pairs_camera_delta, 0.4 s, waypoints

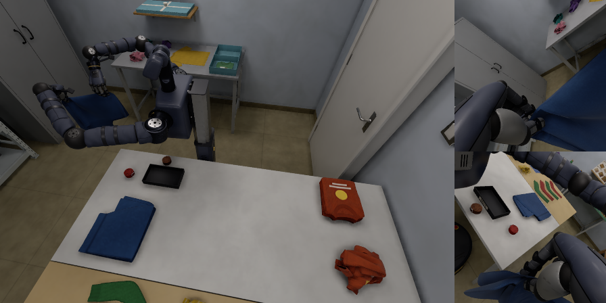R -708 -339 1231, -2 63 78, 27 75 -60, 1, tips 7 33 124, 21 47 124, 5 53 126, -13 48 122, -28 49 110. L -923 -293 1190, -25 44 86, 26 89 -38, 0, tips 26 -41 124, 22 -58 127, 4 -50 125, -12 -48 122, -28 -49 109. Base. Camera 1908, 2 -63 -78

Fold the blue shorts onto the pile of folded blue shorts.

R: position x=+0 y=+1 z=-2 rotation rx=+0.1 ry=+0.1 rz=+0.0 grip=-1 thumb thumb_x=+13 thumb_y=+38 thumb_z=-18 index index_x=-2 index_y=-17 index_z=-9 middle middle_x=+0 middle_y=-12 middle_z=-6 ring ring_x=+1 ring_y=-5 ring_z=-2 little little_x=+0 little_y=+0 little_z=+0 | L: position x=+0 y=+1 z=-2 rotation rx=+0.1 ry=+0.0 rz=+0.0 thumb thumb_x=-7 thumb_y=-30 thumb_z=-15 index index_x=-3 index_y=+26 index_z=-11 middle middle_x=+1 middle_y=+8 middle_z=-5 ring ring_x=+0 ring_y=+0 ring_z=+0 little little_x=+0 little_y=+0 little_z=+0 | base forward=+9 left=+1 turn_left=+9.3
